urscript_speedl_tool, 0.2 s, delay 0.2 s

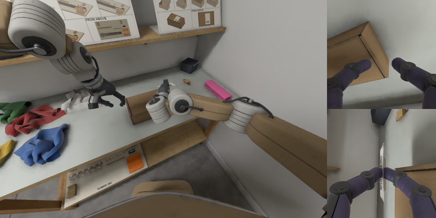R 23 345 447, 16 33 93, 15 93 -35, 0, tips 0 -6 146, 0 7 147. L -210 351 331, 8 97 24, -100 9 -4, 28, tips 0 22 146, 0 -22 147. Base. Head -3 49. Camera 1312, 0 76 66, 100 0 0

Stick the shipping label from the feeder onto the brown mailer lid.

speedl(in_tool([0.000, 0.000, 0.000, 0.00, 0.00, 0.00]), a=5) # right
rq_move(255) # right
set_thumb([0.000, 0.000, 0.000]) # right
set_index([0.000, 0.000, 0.000]) # right
speedl(in_tool([0.000, 0.000, 0.000, 0.00, 0.00, 0.00]), a=5) # left
rq_move(200) # left
set_thumb([0.000, 0.000, 0.000]) # left
set_index([0.000, 0.000, 0.000]) # left
set_base([0.000, 0.000, 0.00])
set_head([0.00, 0.00])
